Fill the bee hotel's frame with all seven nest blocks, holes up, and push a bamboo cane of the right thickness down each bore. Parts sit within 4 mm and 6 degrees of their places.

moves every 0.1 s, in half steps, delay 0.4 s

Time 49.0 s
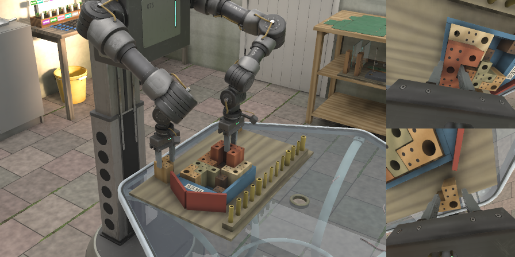C528 R473740630501600500429501429053e485649573 L533730641499600499440499420035e569626678

R499508502 L500532500
R499506502 L500518500
R499504502500500500460 L500510500500500500510
R500502500499500502460 L498502499500500500509
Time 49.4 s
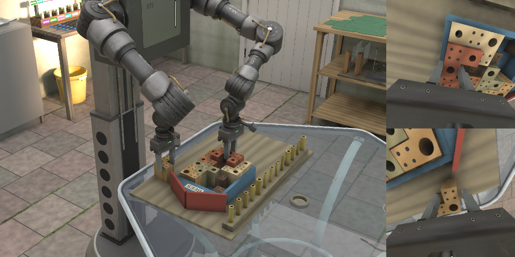C528 R473743630501600500429501429053e483651573 L533739641499600500440499420035e567632678

R500500500500500500460
R501500498500500500460 L500500500
R500500500500500500465
hold
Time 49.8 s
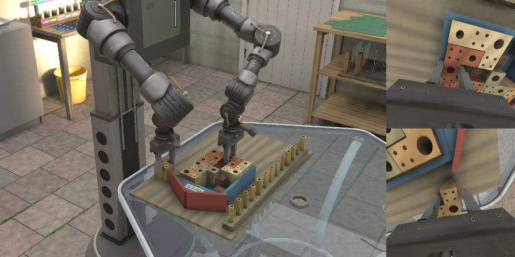C528 R472744630501600500429501429053e482652573 L533742641500600500440499420037e566635678

R500494500 L500494500
R500468500 L502468501
R501434498 L501442506500500500509e517454498
R508404493 L502436523
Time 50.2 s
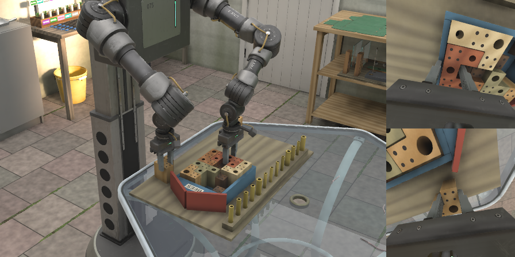C528 R473744630500600500429500429035e482652573 L533742641500600500440499420044e566635678

R523394485500498500500e551406495 L503448547500498500500
R553412463500494500500 L507470583
R583442439499490502500 L512488615
R604472422499488502500 L511498635502498501500
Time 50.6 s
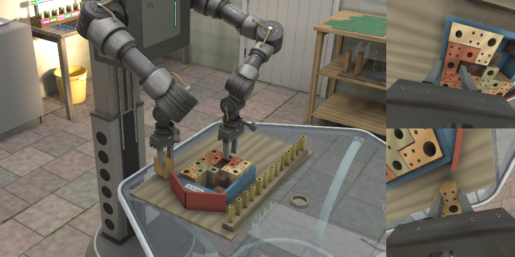C528 R473736630500600500429500429035e485648573 L533735641500600499440499420051e568631678

R609490419500488500500 L510500637
R608498418501488498500 L510500640501496498500e537522625
R601500422501488498500 L510500640
R584500437501490498500e493474484 L512502641500498500500e518528662
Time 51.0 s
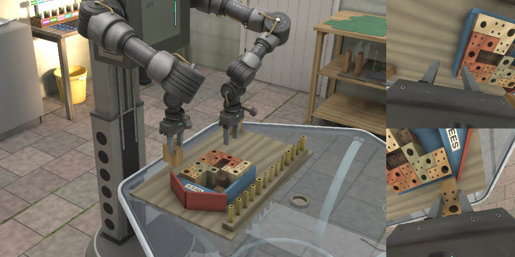C528 R485720621500600500433499426035e490630567 L535729660500600499441499419053e575626688

R561502457 L513502637500498500500e508520671
R536506475498496499500 L513502639e496506677
R519510487 L510500640500498500500
R505510497 L510502634500496500500e459486693
